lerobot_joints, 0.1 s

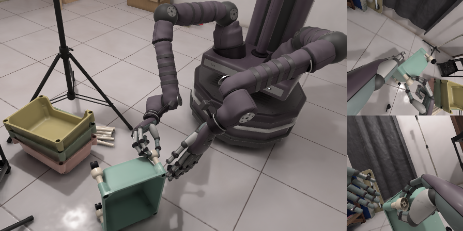R joints 20 73 24 89 -33 -51 29, 794 -45 309, 52 77 -37, 83 -37 41, 26, tips 13 22 139, 25 63 140, 6 64 139, -9 37 57, -23 36 52. L joints 15 61 40 75 -41 34 85, 770 6 401, -6 -87 -48, -68 -32 66, 32, tips 62 -118 82, 27 -159 110, 4 -170 116, -18 -161 111, -41 -136 96. Torso joints 5. Camera 1334 326 1024, -67 -39 -63, -57 82 11
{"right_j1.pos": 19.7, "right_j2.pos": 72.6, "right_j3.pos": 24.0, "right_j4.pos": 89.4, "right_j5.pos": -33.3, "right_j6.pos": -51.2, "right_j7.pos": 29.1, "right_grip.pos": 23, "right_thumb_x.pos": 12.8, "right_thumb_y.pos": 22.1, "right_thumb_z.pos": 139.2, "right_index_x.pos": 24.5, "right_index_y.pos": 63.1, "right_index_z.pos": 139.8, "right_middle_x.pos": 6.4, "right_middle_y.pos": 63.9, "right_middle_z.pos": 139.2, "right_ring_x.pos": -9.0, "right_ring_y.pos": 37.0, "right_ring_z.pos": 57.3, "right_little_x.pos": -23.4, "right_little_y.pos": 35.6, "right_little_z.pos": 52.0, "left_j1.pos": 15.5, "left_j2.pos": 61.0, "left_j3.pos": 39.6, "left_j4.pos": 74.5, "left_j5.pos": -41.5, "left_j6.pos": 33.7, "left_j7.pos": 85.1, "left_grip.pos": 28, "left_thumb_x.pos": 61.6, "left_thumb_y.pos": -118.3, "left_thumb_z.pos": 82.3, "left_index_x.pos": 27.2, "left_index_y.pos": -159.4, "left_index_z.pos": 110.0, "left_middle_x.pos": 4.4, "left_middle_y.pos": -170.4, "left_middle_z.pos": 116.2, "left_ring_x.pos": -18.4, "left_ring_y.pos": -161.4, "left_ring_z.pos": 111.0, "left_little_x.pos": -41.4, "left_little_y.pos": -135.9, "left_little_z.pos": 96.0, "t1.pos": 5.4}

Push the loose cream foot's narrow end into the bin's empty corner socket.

{"right_j1.pos": 20.2, "right_j2.pos": 72.1, "right_j3.pos": 23.9, "right_j4.pos": 90.6, "right_j5.pos": -33.1, "right_j6.pos": -51.4, "right_j7.pos": 29.1, "right_grip.pos": 10, "right_thumb_x.pos": 13.9, "right_thumb_y.pos": 53.0, "right_thumb_z.pos": 129.3, "right_index_x.pos": 21.7, "right_index_y.pos": 49.2, "right_index_z.pos": 134.8, "right_middle_x.pos": 5.9, "right_middle_y.pos": 51.0, "right_middle_z.pos": 134.7, "right_ring_x.pos": -9.0, "right_ring_y.pos": 37.0, "right_ring_z.pos": 57.2, "right_little_x.pos": -23.3, "right_little_y.pos": 35.0, "right_little_z.pos": 52.5, "left_j1.pos": 15.5, "left_j2.pos": 61.0, "left_j3.pos": 39.6, "left_j4.pos": 74.6, "left_j5.pos": -41.5, "left_j6.pos": 33.7, "left_j7.pos": 85.2, "left_grip.pos": 28, "left_thumb_x.pos": 61.6, "left_thumb_y.pos": -118.3, "left_thumb_z.pos": 82.2, "left_index_x.pos": 26.6, "left_index_y.pos": -159.5, "left_index_z.pos": 109.9, "left_middle_x.pos": 4.4, "left_middle_y.pos": -170.5, "left_middle_z.pos": 116.1, "left_ring_x.pos": -18.4, "left_ring_y.pos": -160.5, "left_ring_z.pos": 111.7, "left_little_x.pos": -41.3, "left_little_y.pos": -136.0, "left_little_z.pos": 96.0, "t1.pos": 5.4}
